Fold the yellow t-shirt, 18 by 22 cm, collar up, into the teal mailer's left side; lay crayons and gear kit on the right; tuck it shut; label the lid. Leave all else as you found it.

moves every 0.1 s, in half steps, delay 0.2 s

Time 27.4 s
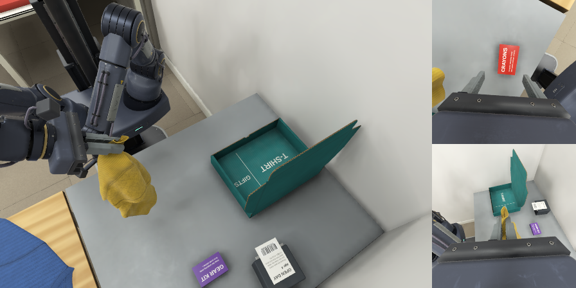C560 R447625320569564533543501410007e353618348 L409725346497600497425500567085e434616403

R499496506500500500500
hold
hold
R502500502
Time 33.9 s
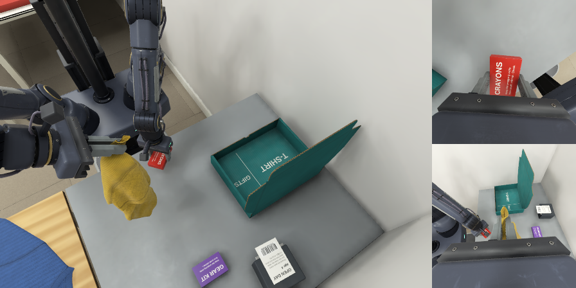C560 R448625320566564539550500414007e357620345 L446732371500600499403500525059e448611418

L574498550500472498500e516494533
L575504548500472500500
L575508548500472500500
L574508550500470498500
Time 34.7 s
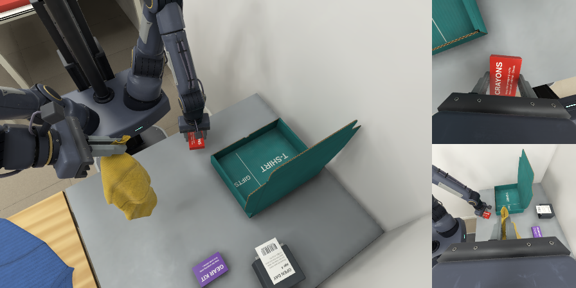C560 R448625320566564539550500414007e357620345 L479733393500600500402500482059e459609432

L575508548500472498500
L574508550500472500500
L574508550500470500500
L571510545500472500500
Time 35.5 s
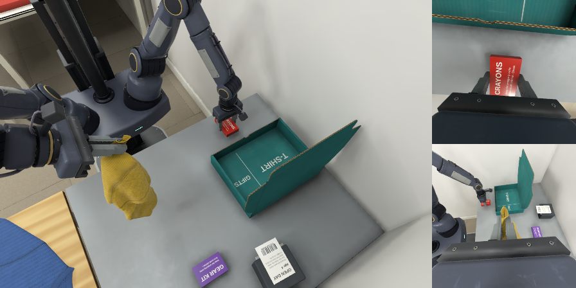C560 R448625320566564538550500414007e357620345 L508739411500600500415500447059e471614436

L507524505
L502516502
L498512502
L496510501
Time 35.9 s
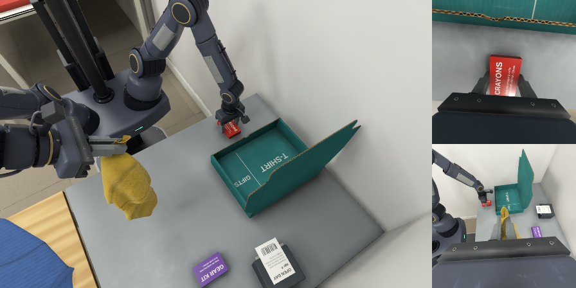C560 R448625320566564538550500414007e357620345 L511745412500600500415500447059e476618433

hold
L498500500
hold
hold
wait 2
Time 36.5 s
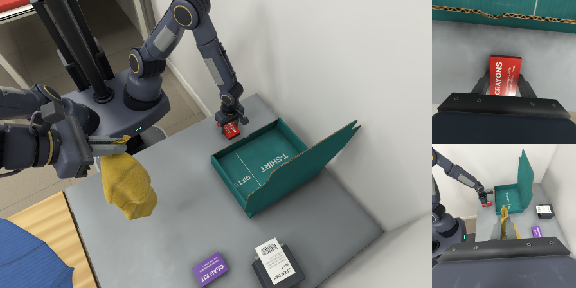C560 R448625320566564538550500414007e357620345 L510747412500600500415500447059e478619431

hold
L498500502
hold
hold
L498500500500500500521
hold
hold
L498500502
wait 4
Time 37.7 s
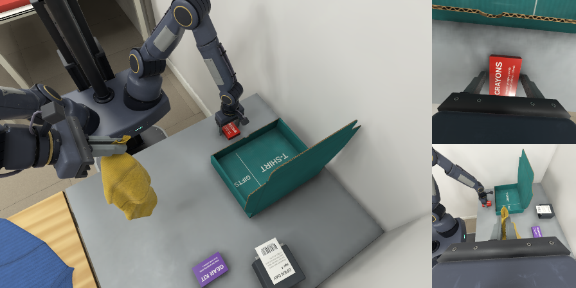C560 R448625320566564538550500414007e357621345 L510747412500600500415500447080e478619431

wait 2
L498478500
L498456500
L498446502
L500446502
L500448500
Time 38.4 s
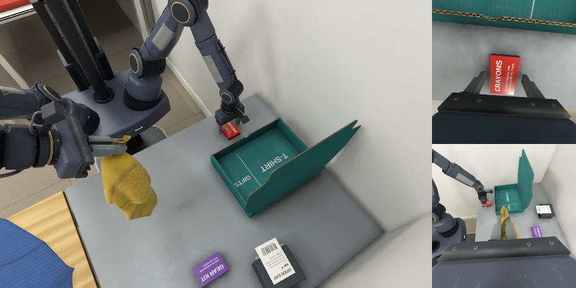C560 R448625320566564539550500414007e357620345 L510742412500600500415500447080e475617434

L496448499498502500500
L486446485491510496500
L477444469483518495497
L470444462479522494500
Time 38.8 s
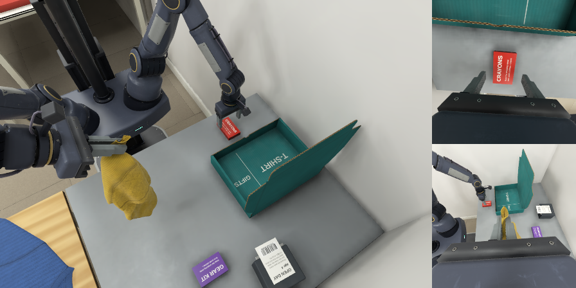C560 R448625320566564539550500414007e357621345 L510731412500600499415500447080e469612441

L469442460477522494500
L471442460476522496500
L470442462476522496497
L470444462479522494500
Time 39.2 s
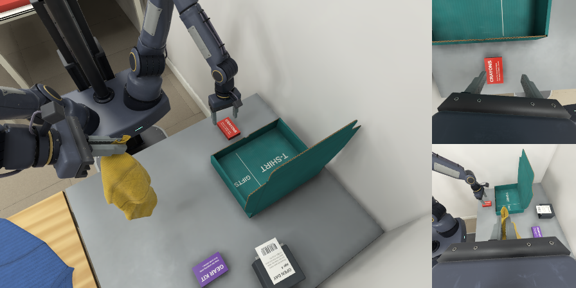C560 R448625320566564539550500414007e357621345 L505719404504599484408497461077e461608454

L468442462479522494500
L468440462477522494500
L468442462477522494497
L468442462476522496500
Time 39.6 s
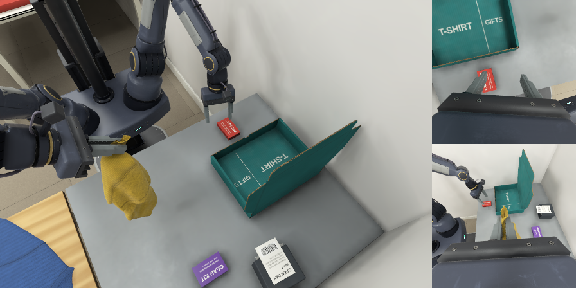C560 R448625320566564539550500414007e357621345 L498706396503595468403496478074e455607465

L468440462476522496500
L468440462477522494500
L466440461477522494497
L461440455478522500500
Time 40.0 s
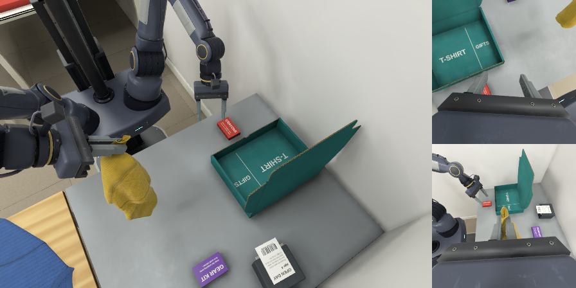C560 R448625320566564539550500414007e357621345 L492694387500587451400497495071e452608474

L457438448477522504500
L455438445477520506500
L453436445476520508497
L453436447476520508500
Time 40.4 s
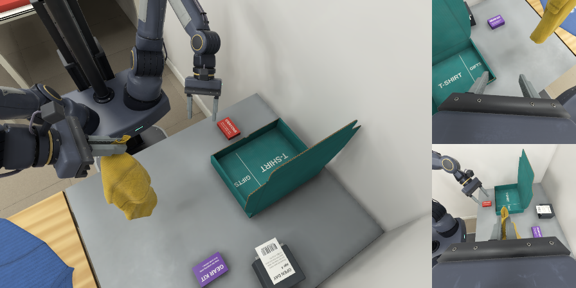C560 R448625320566564538550500414007e357621345 L484681377492578438401499511068e451609477

L455438447479520506500
L455438447479520506500
L454438449477520506497
L452436449476522508500
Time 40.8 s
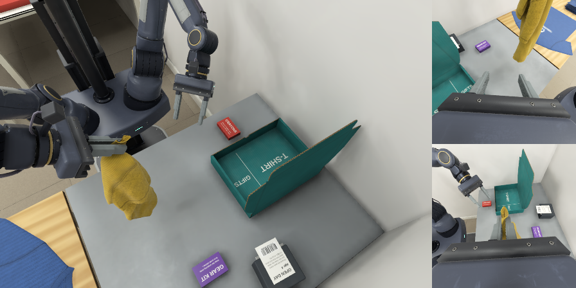C560 R448625320566564538550500414007e357621345 L474667365478566428404497526065e453609475

L454436449476520508500
L454436449477520506500
L457440454479520506500
L473462471485512503500
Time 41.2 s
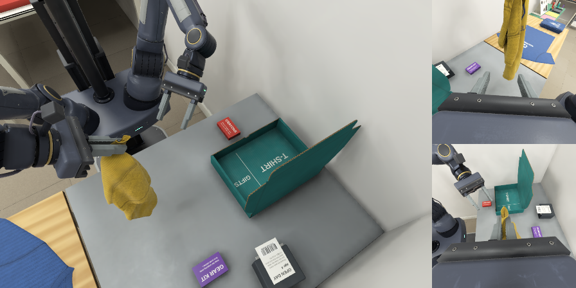C560 R448625320566564538550500414007e357621345 L464654353463551422409498541062e454608469

L491488492494502501497
hold
L499498504500500500500
hold
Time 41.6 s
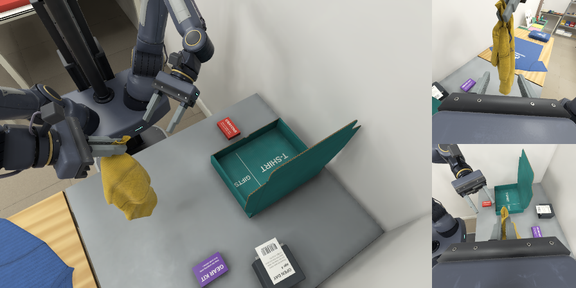C560 R448625320566564538550500414007e357621345 L459646346455542421413500550062e455607464

hold
L498500502
hold
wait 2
L481502470491498504495
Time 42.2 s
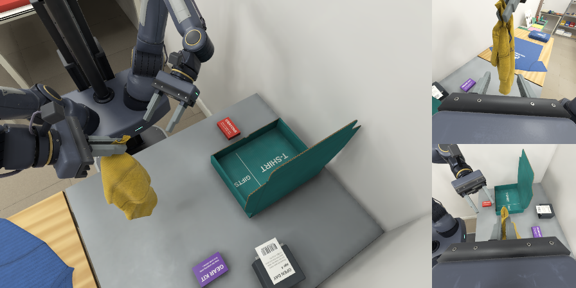C560 R448625320566564538550500414007e357621345 L459646347455542421413500550059e455607464

L464506441482496509489
L456508429480496511500
L463506436482496511500
L472506452486496508500e498496453
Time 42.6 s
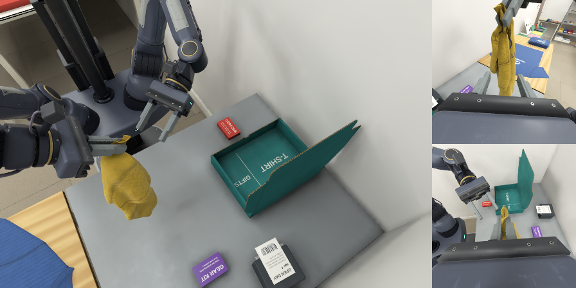C560 R448625320566564538550500414007e357621345 L454647338455534418412500548059e456606460

L483506473
L487504483
L489504484
L489504482
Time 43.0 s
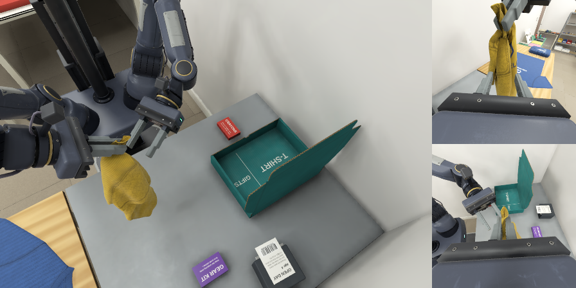C560 R448625320566564538550500414007e357620345 L449649329455526414411500546048e456606451

L489504482
L489504484
L489504484
L489504482
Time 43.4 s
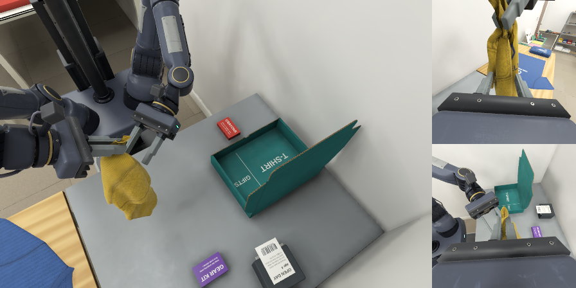C560 R448625320566564538550500414007e357620345 L447650325455526414411500546048e456606446

L489502484
L492502490
hold
hold
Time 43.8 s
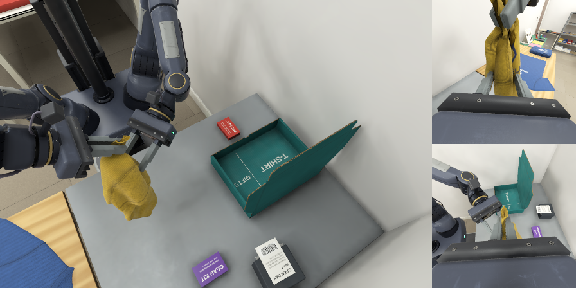C560 R448625320566564538550500414007e357620345 L444651321455526414411500546048e456606442

hold
hold
hold
L501496504
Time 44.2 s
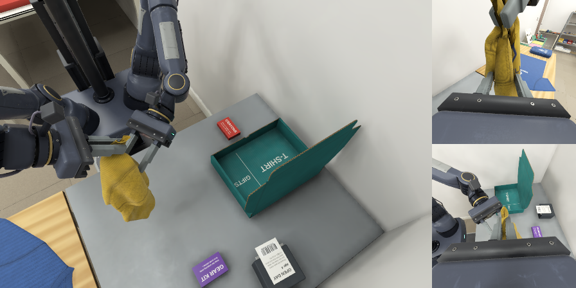C560 R448625320566564539550500414007e357620345 L444651320455526414411500546048e456606442

hold
L500498502
hold
hold
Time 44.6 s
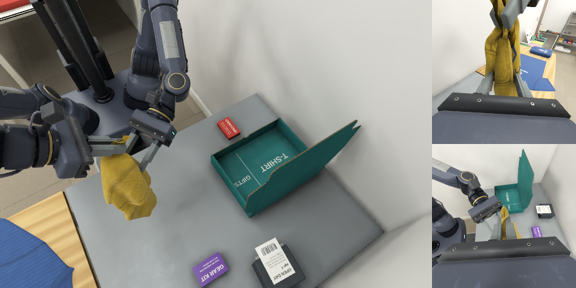C560 R448625320566564539550500414007e357620345 L445651321455526414411500546048e456606442

hold
hold
hold
hold
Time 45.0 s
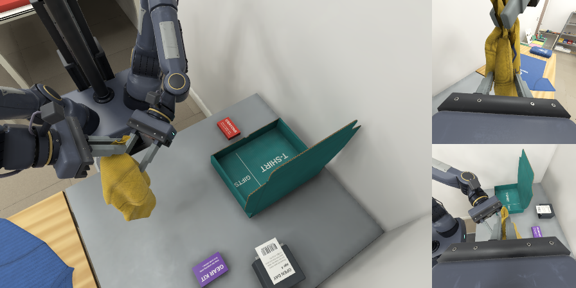C560 R448625320566564539550500414007e357620345 L445651321455526414411500546048e456606442

hold
hold
hold
hold
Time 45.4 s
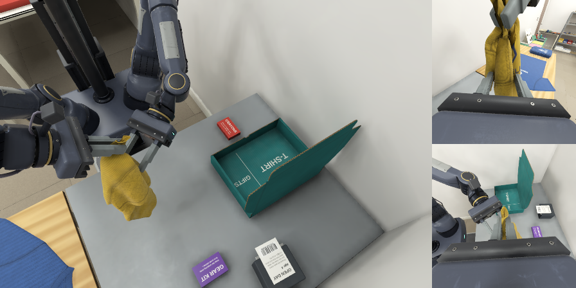C560 R448625320566564539550500414007e357620345 L445651321455526414411500546048e456606442

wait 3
L500498502500500500460
L500498502500500500490
L500498502500500500490
L498498502500500500490
L498498502500500500490
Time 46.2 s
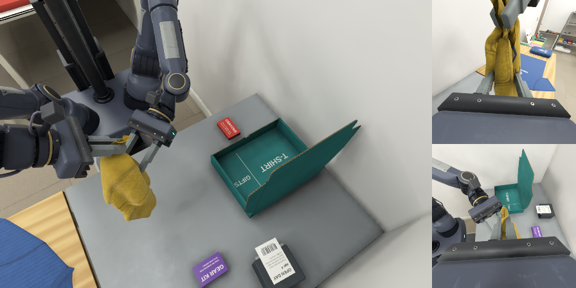C560 R448625320566564539550500414007e357620345 L445651321455526414411500546048e456606442

L497500504500500500490
L499500504500500500490
L500498502500500500490
L500498502500500500490
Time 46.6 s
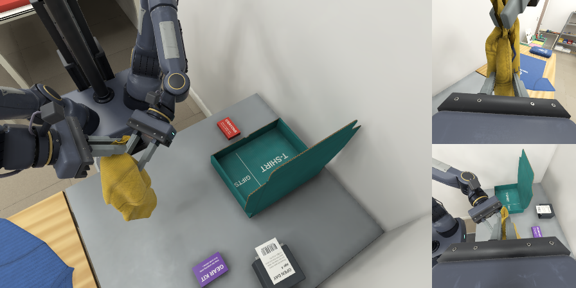C560 R448625320566564539550500414007e357620345 L444651321455526414411500546030e456606442

L498498502500500500490
L500498502500500500491
L500498502500500500491
hold
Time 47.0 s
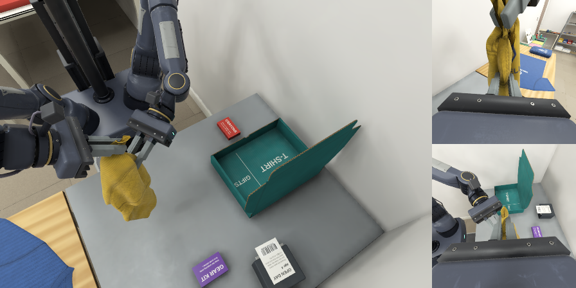C560 R448625320566564539550500414007e357620345 L444651321455526414411500546011e456606442

L498498502500500500495
hold
hold
hold
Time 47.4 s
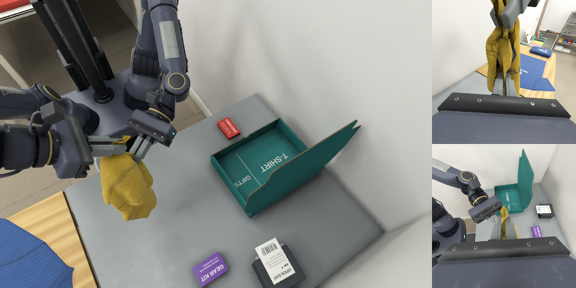C560 R448625320566564539550500414007e357620345 L444651321455526414411500546004e456606442

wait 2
R499502508 L506500511507504495500
R496504513 L515500521514508490500
R495504517 L518498526516510489500
R495506515 L518498526516510489500
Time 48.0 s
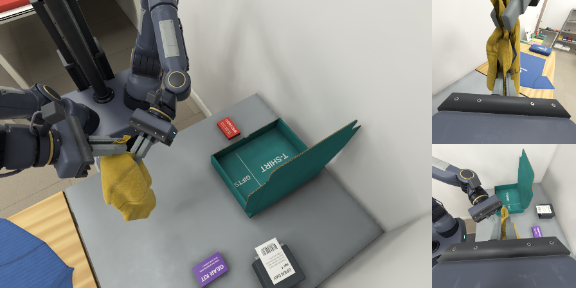C560 R448626321566564539550500414007e356620346 L446651322454530416412500548004e456606443

R495506515 L518500524516510489500
R495504515 L520500524518510491500
R495504515 L518500526518510491500
R497506516 L518498526516508489500
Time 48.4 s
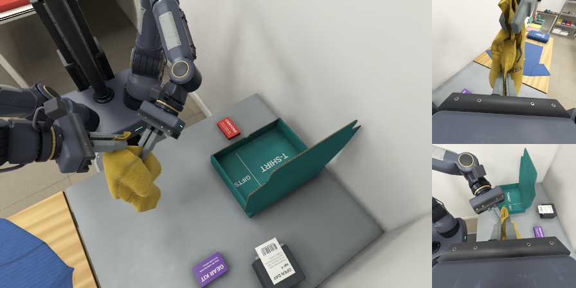C560 R447627324566564538550500414007e352618347 L450651327451543424416501555004e455606444

R497506516 L514494525514508488500
R495504515 L513490527514510488500
R495504515 L510490526514510488500
R495504515 L510488524514508488500
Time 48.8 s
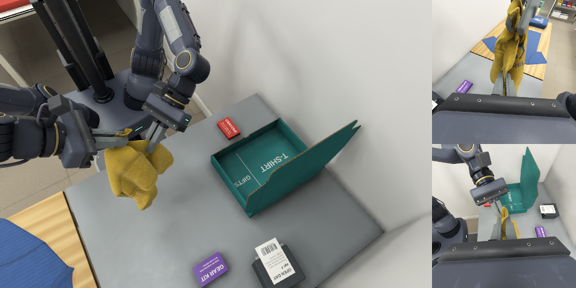C560 R447629327566564539550500414007e350617349 L454650332450556434420500560004e455606444

R495504515 L510488524514508488500
R495504515 L510488526514510488500
R495506515 L510488526514510488500
R495506515 L510486526515510486500
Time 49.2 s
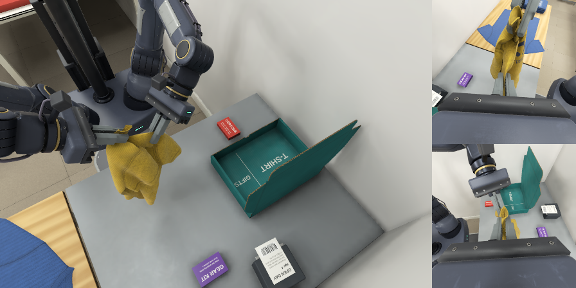C560 R446630330566564539550500414007e347615351 L456648337452567444424500565004e454606443

R495504515 L510484524515510486500
R495504515 L508482524513510486500
R495504515 L506484523513510486500
R495504515 L506484523513510486500
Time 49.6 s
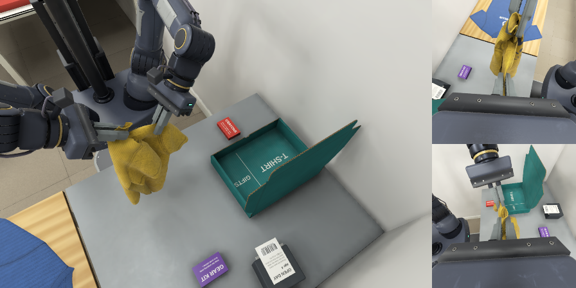C560 R446631333566564538550500414007e345614353 L458645342455577455429500571004e454606441

R495504515 L506482523513510486500
R495506515 L506482523513508486500
R495506515 L508482522513508486500
R495504515 L508482522513510484500
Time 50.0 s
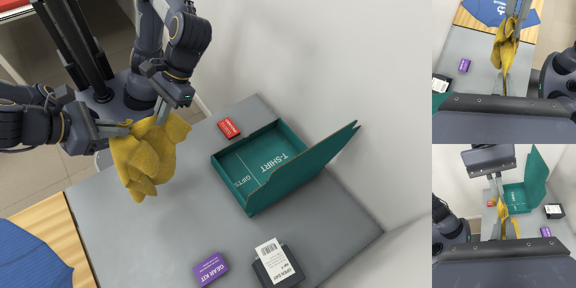C560 R445633336566564539550500414007e343613355 L460641347461586466435500576004e453606438

R495506515 L504482521513510484500
R496506513 L501482516511508484500
R496506513 L503482515511506484500
R495504515 L503482515511506486500e484502477
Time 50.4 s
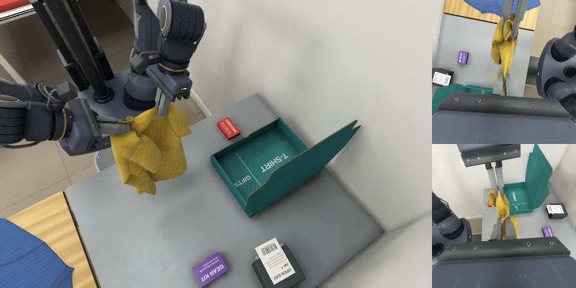C560 R445634339566564539550500414007e340612356 L462638351470592477440500580004e451606435

R495504515 L503482517511506486500
R495504515 L503480517511506484500
R495506515 L503480517511508484500
R496506513 L503482515511508486500
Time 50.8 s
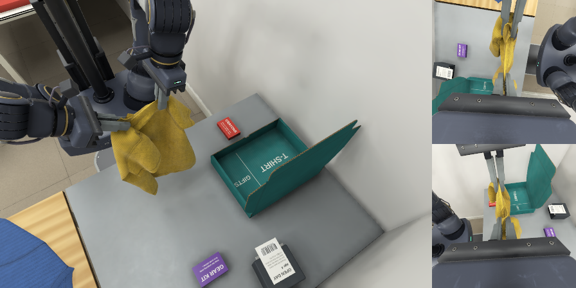C560 R444635342566564539550500414007e339612358 L462634354480597486443500582004e448606431

L502488511508504491500
R497500504
hold
L500498502498500500500
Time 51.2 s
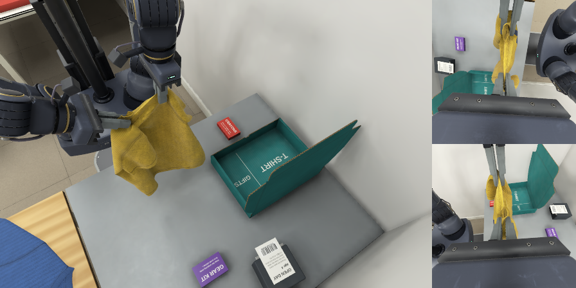C560 R444636344567564539550500414007e337611360 L463631356488599493447499585004e446607427

hold
hold
hold
hold
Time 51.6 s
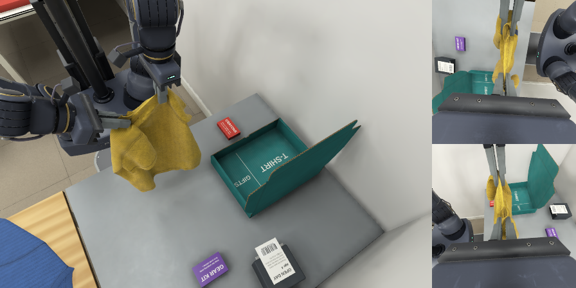C560 R444636344567564539550500414007e337611360 L463631356488599493447500585004e446607427

hold
hold
hold
R503510505
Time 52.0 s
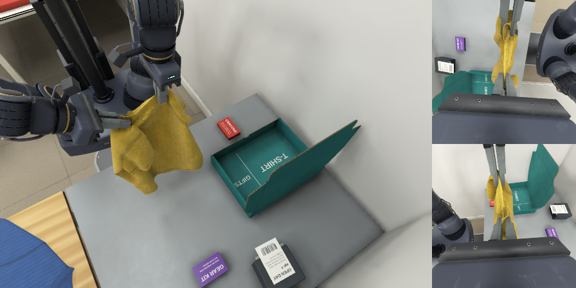C560 R444636344567564539550500414007e337611360 L463631356488599492447500585004e446607427

R509520508
R510522510
R510520510500500500540
R505512507500500502540
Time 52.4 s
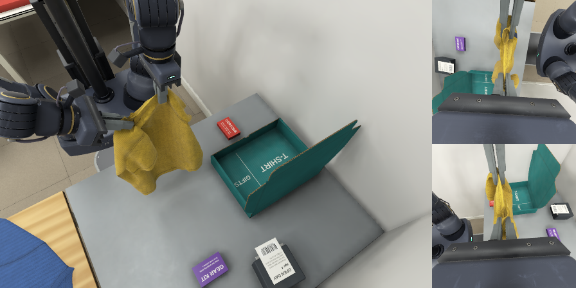C560 R445639344566564539550500414007e338611359 L463631356488599492447500585004e446607427

R501504504500500502540
R498500502498500500540
R498500502498500500537
hold
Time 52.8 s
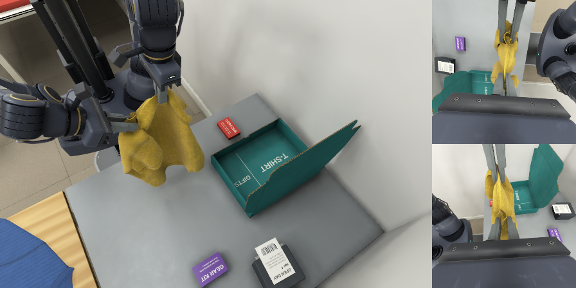C560 R446642345566564539551500414021e338611359 L463631356488599492447500585004e446607427

hold
hold
R496500499
R480506488503500494500
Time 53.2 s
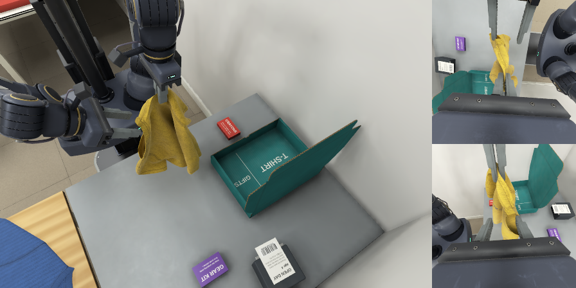C560 R446642345566564538550500414050e338611359 L463631356488599492447500585004e446607427

R461512477506500491503
R450514471506500489500
R450514471506500489505
R450514471506500489500
